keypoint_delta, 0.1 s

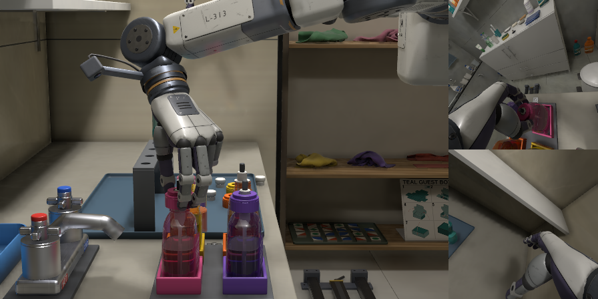R -28 -16 1771, 0 100 0, -99 0 17, 96, tips 15 -12 123, 21 106 124, 4 106 125, -13 107 122, -28 104 102. L -59 244 923, -1 100 0, -55 0 83, 30, tips 16 -23 124, 24 -68 125, 6 -68 125, -10 -42 56, -22 -42 50. Base. Camera 377, 0 19 98, 100 0 0

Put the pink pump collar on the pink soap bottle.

R500500500t500500500 L500503499523499494477499507t502469490i498516495m500515494r500500500l500500500 B500500500
